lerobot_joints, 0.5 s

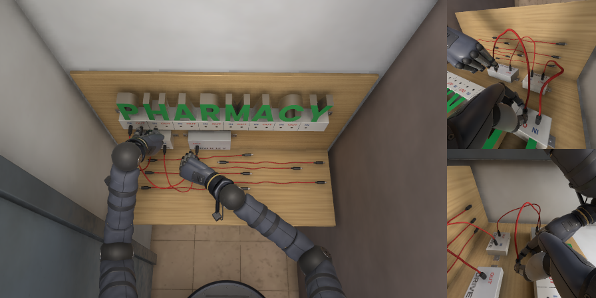R joints 40 6 -52 94 19 -41 -38, 599 133 226, 82 15 -55, 0 97 26, 1, tips 14 36 125, 16 58 126, 6 45 63, -10 43 56, -22 41 51. L joints 43 18 -9 100 24 -100 -114, 651 280 302, 81 40 -43, 4 69 72, 0, tips 13 -38 124, 20 -58 125, 7 -45 63, -10 -43 56, -22 -42 51. Torso joints 802. Base. Camera 190 21 1287, 39 0 -92, 2 -100 0
{"right_j1.pos": 39.6, "right_j2.pos": 6.4, "right_j3.pos": -52.5, "right_j4.pos": 94.3, "right_j5.pos": 19.3, "right_j6.pos": -40.6, "right_j7.pos": -38.5, "right_grip.pos": 1, "right_thumb_x.pos": 14.2, "right_thumb_y.pos": 35.8, "right_thumb_z.pos": 124.7, "right_index_x.pos": 16.4, "right_index_y.pos": 57.8, "right_index_z.pos": 126.1, "right_middle_x.pos": 6.2, "right_middle_y.pos": 44.9, "right_middle_z.pos": 62.9, "right_ring_x.pos": -10.1, "right_ring_y.pos": 42.6, "right_ring_z.pos": 55.9, "right_little_x.pos": -21.6, "right_little_y.pos": 41.4, "right_little_z.pos": 51.0, "left_j1.pos": 43.3, "left_j2.pos": 18.1, "left_j3.pos": -9.5, "left_j4.pos": 100.2, "left_j5.pos": 24.4, "left_j6.pos": -100.1, "left_j7.pos": -113.5, "left_grip.pos": 0, "left_thumb_x.pos": 13.3, "left_thumb_y.pos": -38.0, "left_thumb_z.pos": 123.8, "left_index_x.pos": 19.5, "left_index_y.pos": -57.8, "left_index_z.pos": 125.3, "left_middle_x.pos": 6.6, "left_middle_y.pos": -45.1, "left_middle_z.pos": 62.6, "left_ring_x.pos": -10.1, "left_ring_y.pos": -43.4, "left_ring_z.pos": 55.7, "left_little_x.pos": -21.9, "left_little_y.pos": -41.5, "left_little_z.pos": 50.8, "t1.pos": 802.0, "forward.pos": 0.0, "left.pos": 0.0, "turn_left.pos": 0.0}

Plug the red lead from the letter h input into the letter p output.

{"right_j1.pos": 39.7, "right_j2.pos": 6.4, "right_j3.pos": -52.5, "right_j4.pos": 94.1, "right_j5.pos": 19.4, "right_j6.pos": -40.5, "right_j7.pos": -38.5, "right_grip.pos": 0, "right_thumb_x.pos": 16.1, "right_thumb_y.pos": 45.9, "right_thumb_z.pos": 121.6, "right_index_x.pos": 17.7, "right_index_y.pos": 48.0, "right_index_z.pos": 122.8, "right_middle_x.pos": 6.2, "right_middle_y.pos": 45.0, "right_middle_z.pos": 62.9, "right_ring_x.pos": -10.2, "right_ring_y.pos": 42.9, "right_ring_z.pos": 55.7, "right_little_x.pos": -21.2, "right_little_y.pos": 41.3, "right_little_z.pos": 50.9, "left_j1.pos": 43.2, "left_j2.pos": 18.3, "left_j3.pos": -9.4, "left_j4.pos": 100.4, "left_j5.pos": 24.7, "left_j6.pos": -100.1, "left_j7.pos": -113.6, "left_grip.pos": 0, "left_thumb_x.pos": 13.9, "left_thumb_y.pos": -36.9, "left_thumb_z.pos": 123.9, "left_index_x.pos": 19.5, "left_index_y.pos": -58.9, "left_index_z.pos": 125.3, "left_middle_x.pos": 6.6, "left_middle_y.pos": -45.0, "left_middle_z.pos": 62.3, "left_ring_x.pos": -10.2, "left_ring_y.pos": -43.7, "left_ring_z.pos": 55.3, "left_little_x.pos": -21.6, "left_little_y.pos": -41.5, "left_little_z.pos": 50.9, "t1.pos": 801.9, "forward.pos": 0.1, "left.pos": 0.0, "turn_left.pos": 0.0}
